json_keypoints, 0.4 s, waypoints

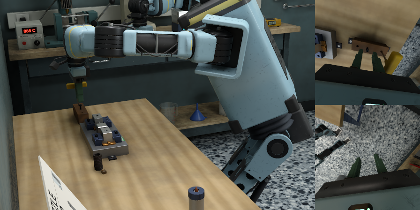R 441 -257 165, 0 -1 -100, 91 -42 0, 39. L 572 173 88, 0 0 -100, 52 -86 0, 28. Base. Camera -73 1671 587, 21 -92 -32, -98 -21 -4
{"right": {"points": [441.3, -255.8, 285.1, 414.8, -244.2, 165.0, 468.0, -268.9, 165.2]}, "left": {"points": [571.3, 172.7, 208.2, 583.9, 152.2, 88.3, 559.2, 193.1, 88.2]}, "base": [0.0, 0.0, 0.000]}

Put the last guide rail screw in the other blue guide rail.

{"right": {"points": [441.6, -256.2, 284.9, 415.1, -244.5, 164.8, 468.3, -269.3, 165.0]}, "left": {"points": [571.1, 173.3, 184.4, 583.7, 152.6, 64.5, 559.4, 193.8, 64.4]}, "base": [0.1, 0.0, 0.000]}
